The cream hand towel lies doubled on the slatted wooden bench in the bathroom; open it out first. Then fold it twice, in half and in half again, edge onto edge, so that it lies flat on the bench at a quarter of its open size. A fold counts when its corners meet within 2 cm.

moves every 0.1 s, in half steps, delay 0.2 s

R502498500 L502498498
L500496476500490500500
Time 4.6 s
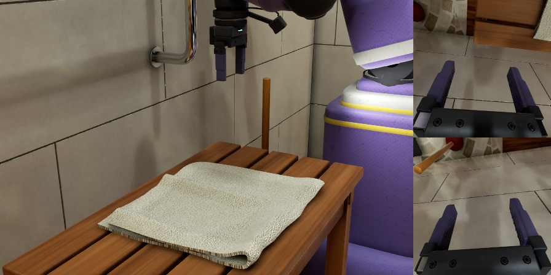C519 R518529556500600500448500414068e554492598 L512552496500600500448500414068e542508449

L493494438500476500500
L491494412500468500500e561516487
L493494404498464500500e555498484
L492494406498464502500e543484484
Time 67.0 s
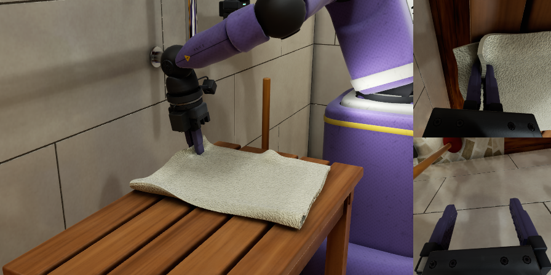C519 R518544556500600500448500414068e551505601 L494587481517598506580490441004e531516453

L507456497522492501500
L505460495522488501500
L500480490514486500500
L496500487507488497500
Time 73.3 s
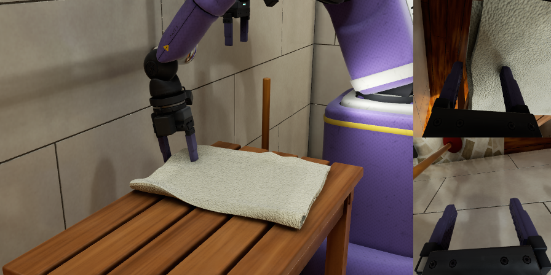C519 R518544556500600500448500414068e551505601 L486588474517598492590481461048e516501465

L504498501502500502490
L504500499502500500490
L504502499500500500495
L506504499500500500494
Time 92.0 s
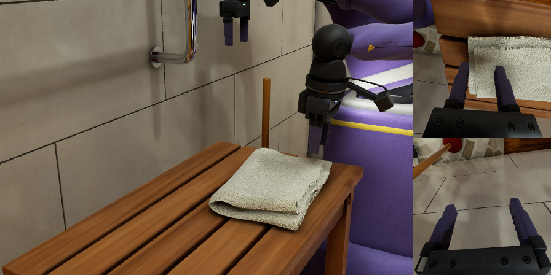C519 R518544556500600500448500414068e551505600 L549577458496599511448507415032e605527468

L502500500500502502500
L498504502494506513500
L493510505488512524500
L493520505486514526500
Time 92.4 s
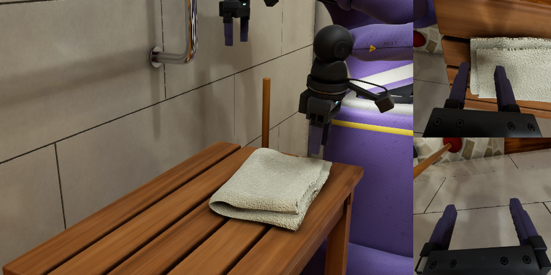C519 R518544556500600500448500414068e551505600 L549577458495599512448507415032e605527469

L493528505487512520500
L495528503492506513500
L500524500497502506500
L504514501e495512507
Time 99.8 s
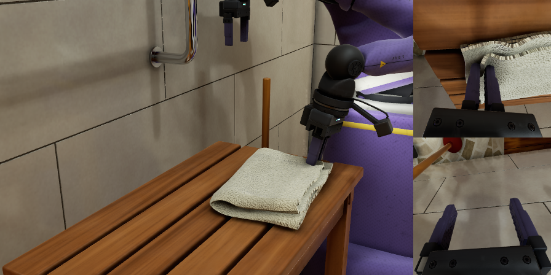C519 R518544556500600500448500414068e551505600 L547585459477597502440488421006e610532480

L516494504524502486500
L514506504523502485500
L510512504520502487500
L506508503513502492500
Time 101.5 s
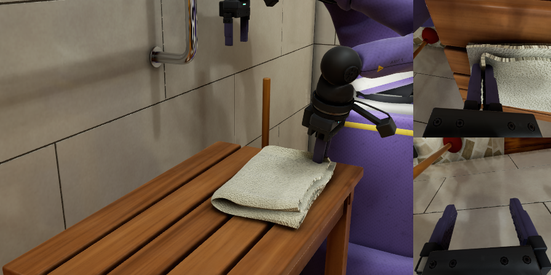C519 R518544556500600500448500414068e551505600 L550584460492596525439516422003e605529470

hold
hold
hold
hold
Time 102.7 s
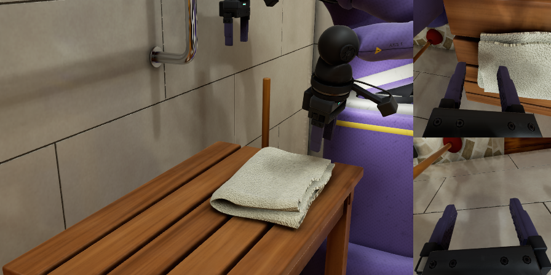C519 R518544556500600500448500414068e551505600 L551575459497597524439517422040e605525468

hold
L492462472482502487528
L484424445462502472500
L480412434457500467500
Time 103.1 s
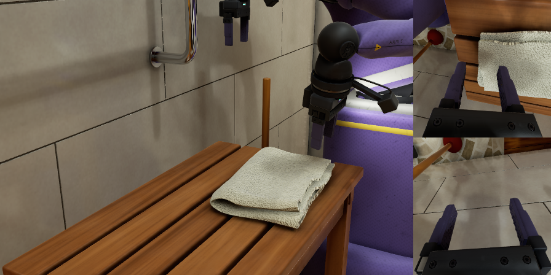C519 R518544556500600500448500414068e551505600 L551573458499597523440518422040e605525467

L478412432459498467500
L474412431460492470500
L475420437462488474500
L483450463474490484500
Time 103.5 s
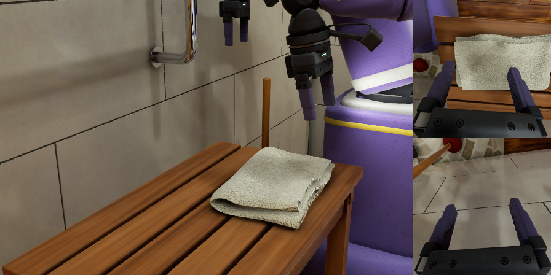C519 R518544556500600500448500414068e551505600 L546554444523597492443507418068e593512452

L496482487
hold
L502498500
hold
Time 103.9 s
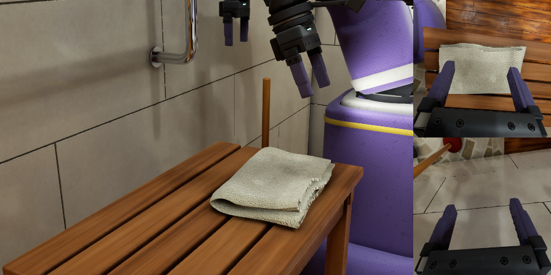C519 R518544556500600500448500414068e551505601 L543546437533592480449500414068e584504447

hold
hold
hold
hold
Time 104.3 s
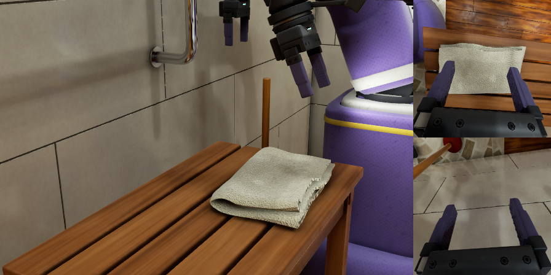C519 R518544556500600500448500414068e551505601 L543546437533592480449500414068e584504447

hold
hold
hold
hold
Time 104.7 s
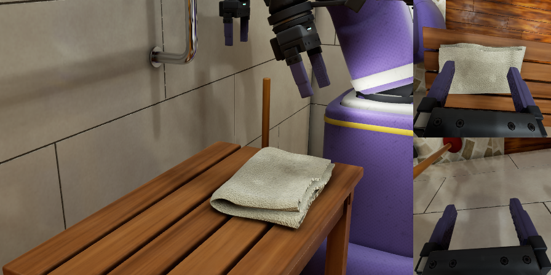C519 R518544556500600500448500414068e551505601 L543546437533592480448500414068e584504447

done
